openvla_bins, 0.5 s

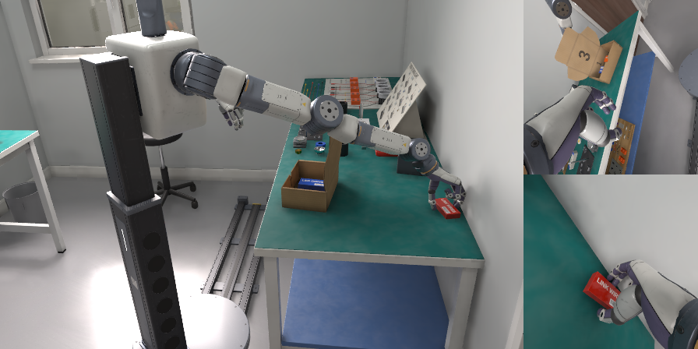R 587 96 1416, 11 96 24, 99 -13 6, 56, tips 15 10 124, 24 84 125, 6 78 125, -10 40 66, -21 39 60. L -111 -199 1771, 26 79 56, -62 -31 72, 36, tips 15 -21 125, 24 -72 126, 6 -73 126, -10 -40 67, -22 -39 60. Base. Camera 764, -6 -90 -44

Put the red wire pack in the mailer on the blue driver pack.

129 130 128 128 127 130 123 128 133 128 128 124 128 129 112 129 128 128 128 128 128 128 133 129 127 128 128 129 97 128 128 128 128 128 128 128 128 128 128 128 128 128 128 128 128 128 128
